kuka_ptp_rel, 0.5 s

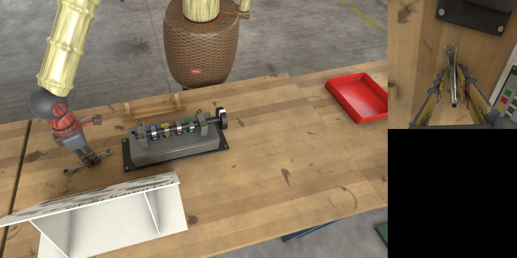R joints 24 51 24 56 0 48 28, 713 -303 20, 1 -1 -100, 78 62 0, 26. Torso joints 255. Base. Camera 1027 107 705, -57 -8 -82, -14 99 -1

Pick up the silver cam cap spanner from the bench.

PTP_REL {A1 0.46, A2 2.20, A3 -1.25, A4 -2.33, A5 0.12, A6 1.47, A7 -0.55}
GRIP(21.5)
